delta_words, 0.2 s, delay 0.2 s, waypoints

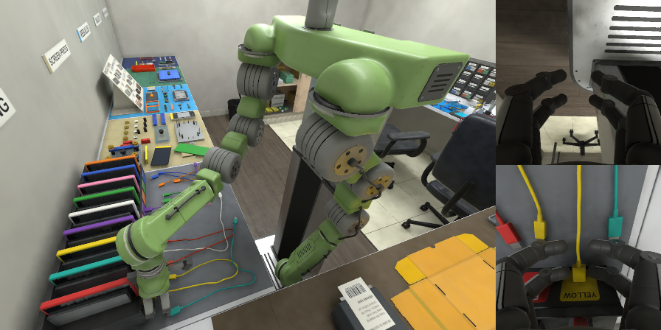R -208 654 243, -6 100 -3, 33 -1 -94, 21, tips 19 -18 131, 18 19 131, -18 19 130, -18 -19 131. L 239 1033 398, 25 96 9, -35 0 94, 30, tips 18 23 147, 18 -23 147, -18 -23 147, -18 23 147. Base. Camera 1495, 3 63 78, 100 -4 0

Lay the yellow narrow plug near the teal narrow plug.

R right 1 up 3 tipaway 0 close 1t500500500i500500500m500500500r500499500 L right 1 tipaway 0 open 1t500500499i500500500m500500500r500500501 B500500500
